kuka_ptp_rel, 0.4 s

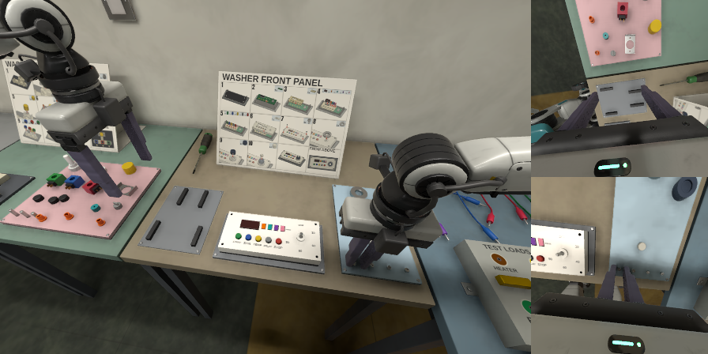R joints 107 48 -113 129 -87 75 -93, 342 -177 31, 0 0 -100, -14 -99 0, 17. L joints 126 53 -120 98 -70 87 -57, 462 305 148, 0 0 -100, 99 -10 0, 101. Torso joints 280. Base. Camera 152 3 452, 71 3 -70, 4 -100 0

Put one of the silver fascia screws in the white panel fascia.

R: PTP_REL {A1 -0.71, A2 -0.18, A3 -0.39, A4 -0.14, A5 -0.93, A6 -0.45, A7 0.20}
R: GRIP(0.1)
